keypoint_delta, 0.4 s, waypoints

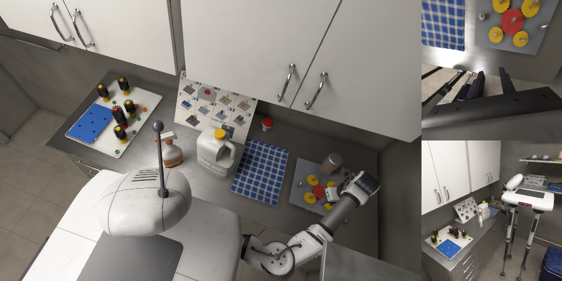R 484 916 294, -7 100 5, 100 7 2, 32. Base. Camera 1124, 2 85 53, 100 -3 0

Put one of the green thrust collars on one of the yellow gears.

R499500501501500499501499499 B489547512
